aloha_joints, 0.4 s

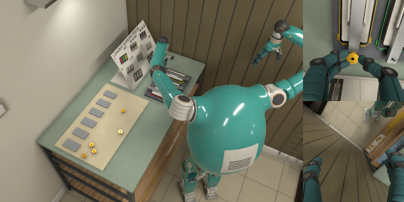R joints -20 109 65 122 -55 106 137, 267 -350 1153, 0 0 -100, 0 100 0, 126, tips 0 -75 146, 12 74 147, -12 74 147. L joints 84 27 -53 39 -112 89 168, 634 165 861, 0 0 -100, -78 62 -1, 16, tips 0 17 146, 12 -17 147, -12 -15 146. Torso joints 471. Base. Camera -711 571 2262, 60 -15 -79, -23 -97 0
[1.463, 0.466, -0.923, 0.683, -1.950, 1.555, 2.924, 0.13, 0.000, 0.017, 0.146, 0.012, -0.017, 0.147, -0.012, -0.015, 0.146, -0.344, 1.910, 1.143, 2.125, -0.963, 1.852, 2.395, 1.00, 0.000, -0.075, 0.146, 0.012, 0.074, 0.147, -0.012, 0.074, 0.147, 0.471, 0.000, 0.000, 0.000]

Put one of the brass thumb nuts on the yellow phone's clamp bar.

[1.463, 0.460, -0.925, 0.676, -1.952, 1.549, 2.924, 0.01, 0.000, 0.009, 0.143, 0.012, -0.008, 0.144, -0.012, -0.011, 0.145, -0.344, 1.911, 1.142, 2.124, -0.963, 1.851, 2.394, 1.00, 0.000, -0.075, 0.146, 0.012, 0.074, 0.147, -0.012, 0.074, 0.147, 0.471, 0.000, 0.000, 0.000]
